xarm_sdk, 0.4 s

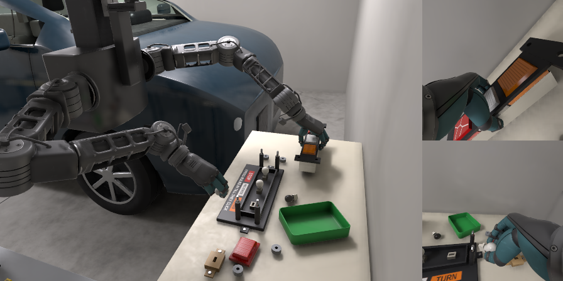R 501 -210 1000, 33 30 -90, 86 -48 16, 17, tips 16 28 124, 24 59 125, 7 60 125, -10 42 56. L 707 278 924, 1 27 -96, -100 1 -1, 52, tips 15 -12 125, 24 -79 125, 6 -79 125, -11 -43 56. Base. Camera 770 -866 1517, -36 82 -45, 93 37 -6
right.set_servo_cartesian([501.2, -210.2, 999.6, 170.2, -24.3, 65.1])
right.set_gripper_position(147)
right.move_thumb(15.8, 27.7, 124.3)
right.move_index(23.7, 58.6, 124.9)
right.move_middle(6.7, 59.9, 125.2)
right.move_ring(-9.8, 42.4, 56.1)
left.set_servo_cartesian([707.0, 278.4, 924.0, -179.6, 15.4, -90.3])
left.set_gripper_position(461)
left.move_thumb(15.2, -12.4, 124.5)
left.move_index(24.1, -79.5, 125.5)
left.move_middle(6.3, -79.5, 125.2)
left.move_ring(-10.8, -43.4, 56.0)
base.move(0.0, 0.0, 0.0)

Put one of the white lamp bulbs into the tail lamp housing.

right.set_servo_cartesian([534.9, -151.6, 1012.7, 172.1, 7.9, 81.3])
right.set_gripper_position(14)
right.move_thumb(17.0, 44.6, 119.8)
right.move_index(22.1, 50.7, 122.9)
right.move_middle(6.1, 51.1, 121.6)
right.move_ring(-9.8, 41.6, 56.6)
left.set_servo_cartesian([707.9, 278.7, 925.6, -179.6, 15.4, -90.3])
left.set_gripper_position(333)
left.move_thumb(17.2, -41.2, 118.6)
left.move_index(22.8, -65.1, 123.4)
left.move_middle(5.6, -65.2, 121.3)
base.move(-0.2, 0.0, 0.0)
